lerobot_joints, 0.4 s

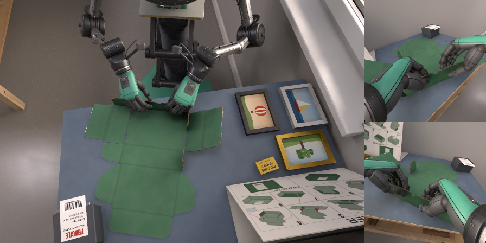R joints 22 26 -25 123 29 -70 45, 491 -42 884, 6 50 -86, 99 6 11, 18, tips 15 30 124, 21 64 125, 4 63 125, -12 64 121, -28 66 110. L joints 24 28 -27 121 33 -67 44, 492 33 880, 3 -52 -86, -99 11 -11, 0, tips 16 -44 123, 21 -56 125, 3 -54 125, -13 -53 121, -28 -52 109. Torso joints 224. Base. Camera 881 112 1626, -40 -3 -92, -8 100 0
{"right_j1.pos": 22.2, "right_j2.pos": 25.6, "right_j3.pos": -24.9, "right_j4.pos": 123.5, "right_j5.pos": 28.7, "right_j6.pos": -70.1, "right_j7.pos": 44.9, "right_grip.pos": 19, "right_thumb_x.pos": 15.1, "right_thumb_y.pos": 30.3, "right_thumb_z.pos": 124.3, "right_index_x.pos": 20.7, "right_index_y.pos": 63.6, "right_index_z.pos": 125.1, "right_middle_x.pos": 3.9, "right_middle_y.pos": 63.4, "right_middle_z.pos": 125.2, "right_ring_x.pos": -12.5, "right_ring_y.pos": 63.8, "right_ring_z.pos": 121.4, "right_little_x.pos": -27.9, "right_little_y.pos": 65.7, "right_little_z.pos": 109.6, "left_j1.pos": 24.4, "left_j2.pos": 27.8, "left_j3.pos": -27.3, "left_j4.pos": 121.3, "left_j5.pos": 32.8, "left_j6.pos": -66.7, "left_j7.pos": 44.3, "left_grip.pos": 0, "left_thumb_x.pos": 15.9, "left_thumb_y.pos": -43.9, "left_thumb_z.pos": 123.1, "left_index_x.pos": 21.1, "left_index_y.pos": -55.7, "left_index_z.pos": 125.2, "left_middle_x.pos": 3.2, "left_middle_y.pos": -54.3, "left_middle_z.pos": 124.5, "left_ring_x.pos": -12.5, "left_ring_y.pos": -53.2, "left_ring_z.pos": 120.7, "left_little_x.pos": -27.8, "left_little_y.pos": -52.5, "left_little_z.pos": 109.3, "t1.pos": 224.2, "forward.pos": 0.0, "left.pos": 0.0, "turn_left.pos": 0.0}

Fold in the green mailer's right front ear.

{"right_j1.pos": 22.7, "right_j2.pos": 31.7, "right_j3.pos": -20.7, "right_j4.pos": 126.3, "right_j5.pos": 39.8, "right_j6.pos": -65.2, "right_j7.pos": 35.4, "right_grip.pos": 52, "right_thumb_x.pos": 15.0, "right_thumb_y.pos": 14.3, "right_thumb_z.pos": 124.3, "right_index_x.pos": 20.7, "right_index_y.pos": 79.6, "right_index_z.pos": 125.1, "right_middle_x.pos": 3.9, "right_middle_y.pos": 79.4, "right_middle_z.pos": 125.2, "right_ring_x.pos": -12.5, "right_ring_y.pos": 79.7, "right_ring_z.pos": 121.5, "right_little_x.pos": -27.8, "right_little_y.pos": 81.5, "right_little_z.pos": 109.2, "left_j1.pos": 23.5, "left_j2.pos": 27.5, "left_j3.pos": -27.9, "left_j4.pos": 119.7, "left_j5.pos": 31.8, "left_j6.pos": -65.2, "left_j7.pos": 44.0, "left_grip.pos": 0, "left_thumb_x.pos": 20.1, "left_thumb_y.pos": -81.9, "left_thumb_z.pos": 99.1, "left_index_x.pos": 19.1, "left_index_y.pos": -32.1, "left_index_z.pos": 113.3, "left_middle_x.pos": 4.8, "left_middle_y.pos": -42.4, "left_middle_z.pos": 118.7, "left_ring_x.pos": -11.5, "left_ring_y.pos": -49.0, "left_ring_z.pos": 119.6, "left_little_x.pos": -26.9, "left_little_y.pos": -52.0, "left_little_z.pos": 108.5, "t1.pos": 224.6, "forward.pos": 0.0, "left.pos": 0.2, "turn_left.pos": 0.0}
